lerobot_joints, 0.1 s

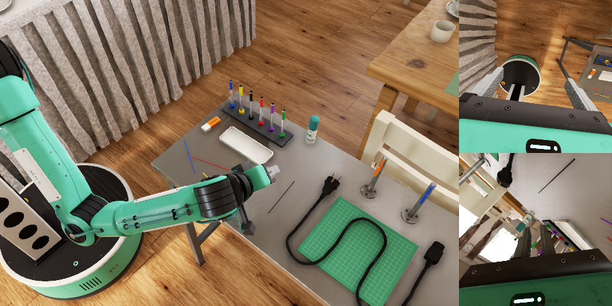R joints -9 34 65 95 70 -79 80, 393 -767 92, 85 -2 -53, -42 58 -70, 17. L joints 101 -5 -66 65 91 -115 72, 582 -116 391, 0 0 -100, 0 -100 0, 110. Torso joints 596. Camera -11 -1045 821, 42 43 -80, 66 -75 -5
{"right_j1.pos": -9.3, "right_j2.pos": 33.9, "right_j3.pos": 64.8, "right_j4.pos": 94.6, "right_j5.pos": 69.5, "right_j6.pos": -79.0, "right_j7.pos": 79.8, "right_grip.pos": 15, "left_j1.pos": 101.4, "left_j2.pos": -4.6, "left_j3.pos": -66.2, "left_j4.pos": 65.0, "left_j5.pos": 91.1, "left_j6.pos": -115.3, "left_j7.pos": 72.4, "left_grip.pos": 100, "t1.pos": 596.0}

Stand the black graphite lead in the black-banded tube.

{"right_j1.pos": -9.1, "right_j2.pos": 34.1, "right_j3.pos": 65.8, "right_j4.pos": 93.1, "right_j5.pos": 68.6, "right_j6.pos": -81.0, "right_j7.pos": 87.9, "right_grip.pos": 15, "left_j1.pos": 101.4, "left_j2.pos": -4.6, "left_j3.pos": -66.3, "left_j4.pos": 65.0, "left_j5.pos": 91.1, "left_j6.pos": -115.3, "left_j7.pos": 72.3, "left_grip.pos": 100, "t1.pos": 596.0}
